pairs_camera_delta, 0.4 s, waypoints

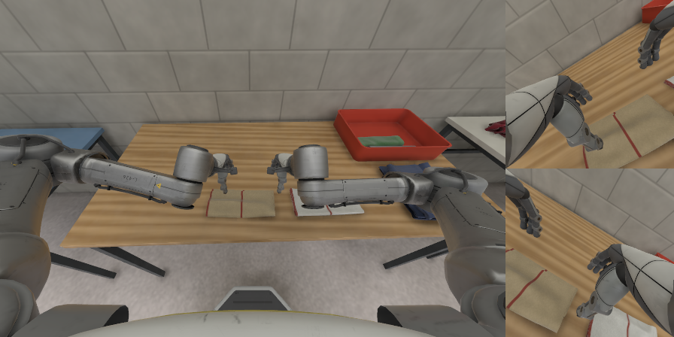R 87 38 617, -14 66 74, -4 -75 66, 78, tips 11 4 134, 25 98 136, 7 99 136, -11 99 131. L -90 39 616, 14 66 74, -3 75 -66, 80, tips 11 -3 134, 25 -99 136, 6 -99 135, -12 -99 131. Base. Head 0 49. Camera 642, 0 -66 -75

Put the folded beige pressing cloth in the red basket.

R: position x=+1 y=+0 z=+0 rotation rx=+0.0 ry=-0.1 rz=+0.1 grip=-1 thumb thumb_x=+0 thumb_y=+0 thumb_z=+0 index index_x=+0 index_y=+0 index_z=+0 middle middle_x=+0 middle_y=+0 middle_z=+0 ring ring_x=+0 ring_y=+0 ring_z=+0 | L: position x=+1 y=+0 z=+0 rotation rx=+0.0 ry=-0.1 rz=+0.1 thumb thumb_x=+0 thumb_y=+0 thumb_z=+0 index index_x=+0 index_y=+0 index_z=+0 middle middle_x=+0 middle_y=+0 middle_z=+0 ring ring_x=+0 ring_y=+0 ring_z=+0 | base forward=-5 left=+46 turn_left=+0.0 | head pan=-0.1 tilt=+0.0
